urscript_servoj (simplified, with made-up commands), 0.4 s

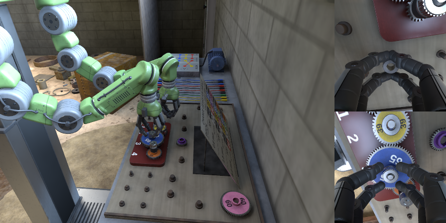R joints -23 2 43 73 104 165 140, 485 -28 94, 0 0 -100, 97 -23 0, 19, tips 19 -18 147, 18 17 146, -18 16 147, -18 -17 147. L joints -3 7 36 69 122 146 115, 539 172 56, 0 0 -100, -98 18 0, 0, tips 20 3 145, 18 -6 146, -18 -3 143, -18 4 145. Torso joints 758. Base. Camera 653 -767 656, -11 84 -53, 99 11 -4
right: servoj([-0.3974, 0.0417, 0.7471, 1.2790, 1.8231, 2.8841, 2.4488])
right: rq_move(217)
right: set_thumb([0.019, -0.018, 0.147])
right: set_index([0.018, 0.017, 0.146])
right: set_middle([-0.018, 0.016, 0.147])
right: set_ring([-0.018, -0.017, 0.147])
left: servoj([-0.0555, 0.1166, 0.6321, 1.2024, 2.1280, 2.5404, 1.9990])
left: rq_move(255)
left: set_thumb([0.020, 0.003, 0.145])
left: set_index([0.018, -0.006, 0.146])
left: set_middle([-0.018, -0.003, 0.143])
left: set_ring([-0.018, 0.004, 0.145])
set_torso([0.758])
set_base([0.000, 0.000, 0.0000])

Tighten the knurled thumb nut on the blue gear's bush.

right: servoj([-0.3976, 0.0492, 0.7333, 1.2826, 1.8297, 2.8772, 2.4523])
right: rq_move(222)
right: set_thumb([0.018, -0.017, 0.146])
right: set_index([0.018, 0.016, 0.147])
right: set_ring([-0.018, -0.016, 0.146])
left: servoj([-0.0555, 0.1167, 0.6329, 1.2018, 2.1273, 2.5414, 1.9983])
left: set_thumb([0.018, -0.021, 0.129])
left: set_index([0.018, 0.030, 0.119])
left: set_middle([-0.018, 0.028, 0.121])
left: set_ring([-0.018, -0.030, 0.119])
